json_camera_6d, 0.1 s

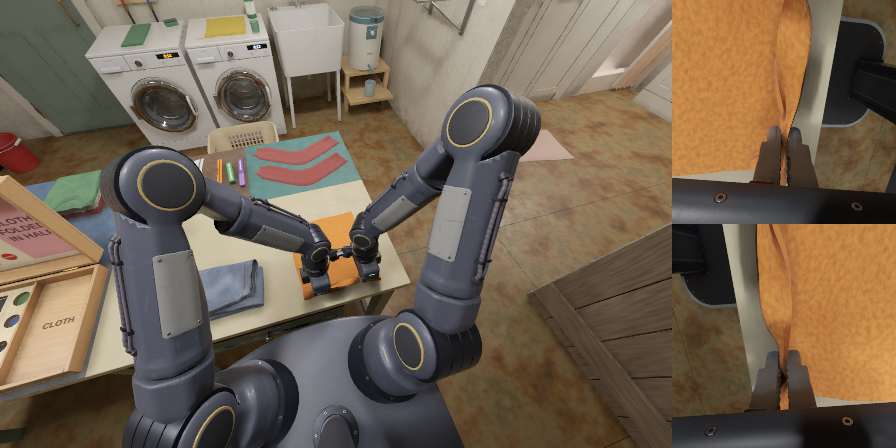R 81 162 737, 4 67 74, -27 -71 65, 6. L -47 193 715, 3 67 74, 27 71 -65, 5. Base. Head -16 56. Camera 1556, 0 -56 -83
{"right": {"position": [0.081, 0.162, 0.737], "rotation": [-0.961, 0.232, -0.152, -0.274, -0.708, 0.651], "gripper": 0.006}, "left": {"position": [-0.047, 0.193, 0.715], "rotation": [0.962, -0.220, 0.162, 0.272, 0.707, -0.653], "gripper": 0.005}, "base": [0.000, 0.000, 0.000], "head": [-0.282, 0.971]}

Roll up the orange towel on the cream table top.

{"right": {"position": [0.078, 0.155, 0.747], "rotation": [-0.961, 0.234, -0.150, -0.267, -0.629, 0.730], "gripper": 0.006}, "left": {"position": [-0.052, 0.186, 0.725], "rotation": [0.962, -0.217, 0.164, 0.267, 0.630, -0.730], "gripper": 0.000}, "base": [0.000, 0.000, 0.000], "head": [-0.282, 0.971]}
